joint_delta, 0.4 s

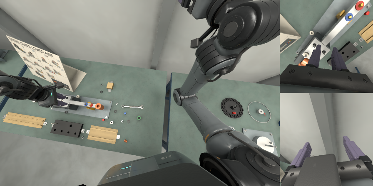R joints 44 5 -5 135 8 -98 -1, 538 -240 568, 99 0 -14, 0 -100 0, 94. L joints 119 67 -125 110 -79 7 -130, 431 404 184, 1 1 -100, -99 -16 -1, 32. Torso joints 478. Base. Camera 211 -11 722, 30 -7 -95, -21 -98 0

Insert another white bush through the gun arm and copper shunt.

R499501500500500501501500 L511489514693506483701501 B500500500
